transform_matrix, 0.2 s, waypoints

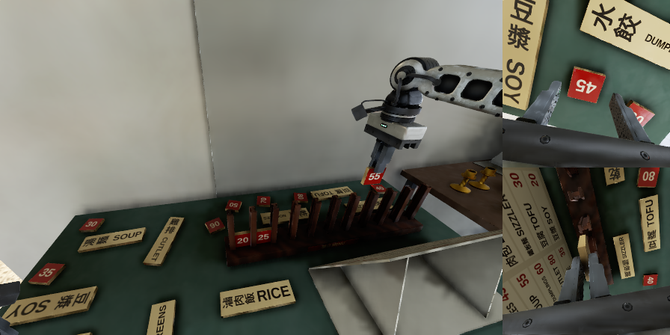R 472 -418 251, 0 2 -100, 100 -5 0, 9. L 328 385 53, 0 -2 -100, -99 -10 0, 66. Base. Camera 128 -19 500, 84 -18 -52, -21 -98 0
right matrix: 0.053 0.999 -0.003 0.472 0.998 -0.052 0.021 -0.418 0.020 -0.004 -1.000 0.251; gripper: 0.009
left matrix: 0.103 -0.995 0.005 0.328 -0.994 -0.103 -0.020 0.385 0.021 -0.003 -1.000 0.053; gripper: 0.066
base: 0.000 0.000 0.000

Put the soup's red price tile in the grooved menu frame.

right matrix: 0.018 1.000 0.002 0.475 1.000 -0.018 0.002 -0.421 0.002 0.001 -1.000 0.226; gripper: 0.000
left matrix: 0.103 -0.995 0.000 0.328 -0.995 -0.103 -0.002 0.386 0.002 0.000 -1.000 0.040
